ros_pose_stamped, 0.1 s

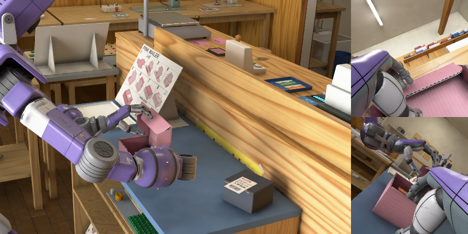R 507 -182 855, 3 58 -82, 3 81 58, 60, tips 15 9 124, 21 84 126, 5 84 126, -13 85 121. L 535 -22 949, 86 -29 -41, -43 2 -90, 48, tips 15 -15 124, 21 -78 126, 3 -77 125, -12 -76 121. Base. Camera -127 -1604 1670, 41 83 -37, 90 -43 3
right_pose: {position: {x: 0.5068, y: -0.1815, z: 0.8548}, orientation: {x: 0.017, y: 0.953, z: 0.304, w: 0.010}}
right_gripper: {position: 0.0598}
right_thumb: {thumb_x: 0.0145, thumb_y: 0.0095, thumb_z: 0.1241}
right_index: {index_x: 0.0215, index_y: 0.0843, index_z: 0.1258}
right_middle: {middle_x: 0.0045, middle_y: 0.0844, middle_z: 0.1256}
right_ring: {ring_x: -0.0128, ring_y: 0.0846, ring_z: 0.1215}
left_pose: {position: {x: 0.5353, y: -0.0217, z: 0.9488}, orientation: {x: -0.531, y: 0.652, z: -0.457, w: 0.289}}
left_gripper: {position: 0.0477}
left_thumb: {thumb_x: 0.0150, thumb_y: -0.0150, thumb_z: 0.1244}
left_index: {index_x: 0.0210, index_y: -0.0785, index_z: 0.1257}
left_middle: {middle_x: 0.0035, middle_y: -0.0770, middle_z: 0.1254}
left_ring: {ring_x: -0.0123, ring_y: -0.0756, ring_z: 0.1212}
base: {forward: 0.0000, left: 0.0000, turn_left: 0.000}

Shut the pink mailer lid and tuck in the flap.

right_pose: {position: {x: 0.5057, y: -0.1820, z: 0.8468}, orientation: {x: 0.017, y: 0.956, z: 0.293, w: 0.006}}
right_gripper: {position: 0.0448}
right_thumb: {thumb_x: 0.0146, thumb_y: 0.0096, thumb_z: 0.1241}
right_index: {index_x: 0.0213, index_y: 0.0794, index_z: 0.1249}
right_middle: {middle_x: 0.0048, middle_y: 0.0777, middle_z: 0.1254}
right_ring: {ring_x: -0.0128, ring_y: 0.0839, ring_z: 0.1218}
left_pose: {position: {x: 0.5333, y: -0.0205, z: 0.9661}, orientation: {x: -0.568, y: 0.674, z: -0.408, w: 0.235}}
left_gripper: {position: 0.0726}
left_thumb: {thumb_x: 0.0150, thumb_y: -0.0016, thumb_z: 0.1245}
left_index: {index_x: 0.0210, index_y: -0.0918, index_z: 0.1257}
left_middle: {middle_x: 0.0030, middle_y: -0.0907, middle_z: 0.1249}
left_ring: {ring_x: -0.0122, ring_y: -0.0843, ring_z: 0.1227}
